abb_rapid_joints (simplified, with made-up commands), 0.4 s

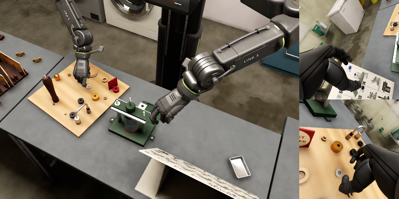R joints 42 69 -93 115 6 -35 70, 388 -249 49, 0 0 -100, 94 34 0, 20, tips 14 16 90, 14 62 92, 5 36 62, -9 34 56, -18 32 50. L joints 114 54 -123 101 100 -37 3, 558 203 321, 0 0 -100, -76 64 0, 50, tips 12 -8 104, 20 -70 106, 5 -71 105, -8 -34 56, -18 -33 50. Torso joints 805. Base. Camera 964 340 985, -53 -25 -81, -45 89 2
T_ROB_R: MoveAbsJ [42.0,68.6,-93.0,115.1,6.4,-34.6,70.3], v10, fine, tool0;
T_ROB_R: g_MoveTo 20.0;
T_ROB_R: Set_thumb [13.5,16.4,90.5];
T_ROB_R: Set_index [13.6,61.7,91.8];
T_ROB_R: Set_middle [5.4,36.3,62.4];
T_ROB_R: Set_ring [-8.6,33.7,55.6];
T_ROB_R: Set_little [-18.1,32.5,49.8];
T_ROB_L: MoveAbsJ [113.7,53.6,-123.0,101.1,99.6,-37.5,2.8], v10, fine, tool0;
T_ROB_L: g_MoveTo 49.7;
T_ROB_L: Set_thumb [12.4,-8.2,104.5];
T_ROB_L: Set_index [20.4,-70.4,105.7];
T_ROB_L: Set_middle [4.9,-70.6,105.4];
T_ROB_L: Set_ring [-7.9,-33.6,55.6];
T_ROB_L: Set_little [-17.6,-32.8,49.8];
Set_torso [805.0];
Set_base [0.0,0.0,0.0];

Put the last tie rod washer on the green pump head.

T_ROB_R: MoveAbsJ [41.2,67.5,-92.8,113.4,5.5,-34.1,70.8], v20, fine, tool0;
T_ROB_R: Set_thumb [13.3,16.9,90.9];
T_ROB_R: Set_index [13.2,61.7,91.8];
T_ROB_R: Set_middle [5.4,36.4,61.8];
T_ROB_R: Set_ring [-8.7,33.7,55.6];
T_ROB_R: Set_little [-17.8,32.4,49.7];
T_ROB_L: g_MoveTo 49.6;
T_ROB_L: Set_thumb [12.6,-8.1,104.4];
T_ROB_L: Set_index [20.3,-69.8,105.7];
T_ROB_L: Set_middle [4.9,-70.8,105.5];
T_ROB_L: Set_ring [-8.0,-33.6,55.7];
T_ROB_L: Set_little [-17.4,-32.4,49.5];
